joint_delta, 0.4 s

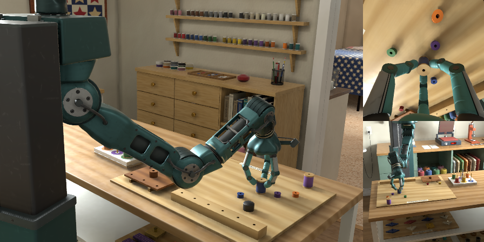R joints 39 47 80 22 -92 152, 540 -325 890, 0 0 -100, -100 6 0, 29, tips 0 -22 153, 21 12 152, -19 11 153. Torso joints 566. Base. Camera -633 -582 1404, 88 39 -27, 42 -91 2

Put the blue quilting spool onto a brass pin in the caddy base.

R500504502499495503482t500508498i490495497m511494496 B500500500
